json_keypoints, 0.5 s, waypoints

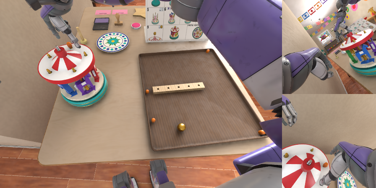R 623 117 946, 1 0 -100, 75 66 0, 61, tips 15 -4 124, 15 101 125, 6 43 75, -10 40 66. L 519 362 908, 43 -24 -87, -76 42 -50, 10, tips 15 -34 125, 21 -60 126, 4 -59 125, -12 -60 122. Base. Head -18 59. Camera 175 -21 1205, 48 -16 -86, -31 -95 0
{"right": {"points": [622.1, 117.0, 1066.3, 592.6, 89.8, 946.1, 653.5, 143.4, 946.4], "thumb": [14.8, -3.9, 124.0], "index": [15.1, 101.1, 124.8], "middle": [5.8, 43.3, 74.6], "ring": [-10.2, 40.1, 66.1]}, "left": {"points": [466.7, 391.7, 1012.4, 507.3, 368.8, 900.8, 530.2, 356.0, 915.8], "thumb": [14.7, -34.2, 124.5], "index": [21.0, -59.5, 125.7], "middle": [4.1, -59.3, 125.0], "ring": [-12.4, -60.3, 121.7]}, "base": [0.0, 0.0, 0.000], "head": [-0.318, 1.036]}

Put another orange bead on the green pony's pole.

{"right": {"points": [620.8, 31.4, 1065.2, 601.1, 22.6, 945.2, 641.0, 39.7, 945.3], "thumb": [14.7, 22.4, 124.2], "index": [15.1, 74.7, 125.1], "middle": [5.8, 43.3, 74.5], "ring": [-10.2, 40.1, 66.5]}, "left": {"points": [466.3, 391.5, 1012.8, 506.9, 368.7, 901.2, 530.0, 355.8, 916.3], "thumb": [14.6, -33.9, 124.3], "index": [21.0, -59.7, 125.7], "middle": [4.1, -59.6, 125.0], "ring": [-12.5, -60.7, 121.8]}}
